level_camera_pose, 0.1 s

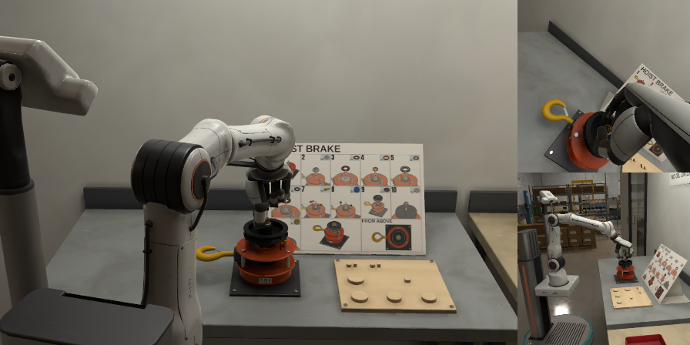R -2 672 1410, 0 100 1, -3 -1 100, 5, tips 25 47 154, 25 86 157, 9 62 105, -14 57 93, -30 56 85. Base. Camera 1648, 0 36 93, 100 0 0
R499668603500600501497499600005t500500500i500500500m500500500r500500500l500500500 B500500500

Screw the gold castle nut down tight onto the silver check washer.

R503668600500600501497499600005t499500500m499500500r500500499
